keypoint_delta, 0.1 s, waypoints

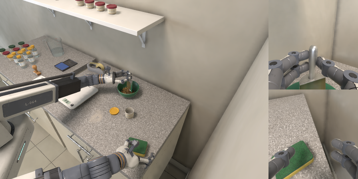R 40 643 337, 59 58 56, 67 4 -74, 64, tips 0 -41 145, 12 40 147, -12 40 147. L -28 595 779, 100 -8 3, 3 0 -100, 7, tips 0 12 145, 12 -13 146, -12 -12 146. Camera 735, 0 67 74, 100 0 0

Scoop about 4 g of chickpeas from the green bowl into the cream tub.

R500499499502500497497500505t500500500i500500500m500500500 L478494492500512507501512493t500472484i500527486m500523488
